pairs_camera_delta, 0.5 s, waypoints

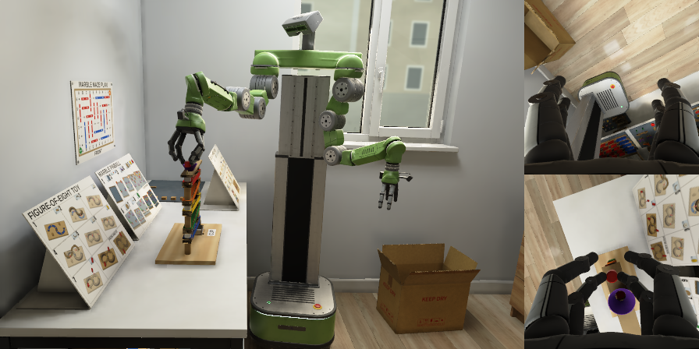R -248 -51 1247, -12 98 -15, -97 -9 23, 36, tips 18 -26 146, 18 26 147, -18 16 149, -18 -15 149. L 569 125 1735, -4 97 22, -49 18 -85, 126, tips 18 74 147, 18 -74 147, -18 -74 147, -18 74 147. Base. Camera 1350, 4 -97 -22

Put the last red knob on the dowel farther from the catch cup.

R: position x=+0 y=+2 z=+0 rotation rx=-0.3 ry=-0.1 rz=+0.0 grip=-1 index index_x=+0 index_y=+0 index_z=+0 middle middle_x=+0 middle_y=-12 middle_z=-4 ring ring_x=+0 ring_y=+12 ring_z=-4 | L: position x=+0 y=+0 z=+0 rotation rx=+0.0 ry=+0.0 rz=-0.1 | base forward=+0 left=+0 turn_left=+0.0
